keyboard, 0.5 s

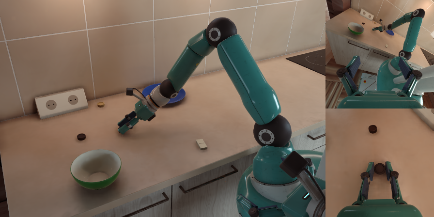R -150 668 991, -76 64 -13, -17 0 99, 30. L 176 382 404, -36 34 87, 77 -41 49, 96. Camera 688, 0 51 86, 100 0 0

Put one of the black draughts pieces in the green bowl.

R> r16 x9
